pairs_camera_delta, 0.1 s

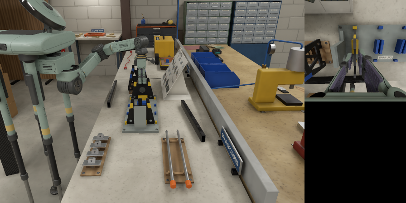R -65 -137 1512, 1 91 41, 0 41 -91, 16. Base. Camera 643, -1 -91 -41

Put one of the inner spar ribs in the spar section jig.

position x=+0 y=-22 z=-8
